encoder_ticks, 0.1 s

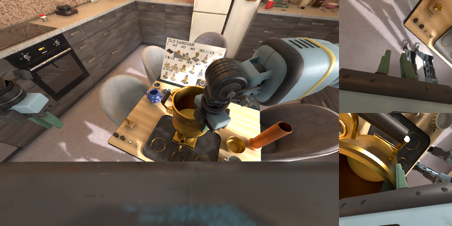R joints 121 36 -101 128 -83 82 -20, 344 -121 1010, -1 -2 -100, -93 -36 2, 5. L joints 130 85 -102 130 98 -96 47, 333 383 1052, 0 0 -100, 1 -100 0, 23. Torso joints 468. Base. Head 0 54. Camera 147 1 1376, 58 0 -81, 0 -100 0
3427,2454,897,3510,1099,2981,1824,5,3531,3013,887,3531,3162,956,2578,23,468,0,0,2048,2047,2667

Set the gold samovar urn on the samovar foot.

3423,2455,890,3522,1071,2968,1839,0,3532,3016,888,3533,3162,955,2576,23,467,0,0,2048,2047,2667
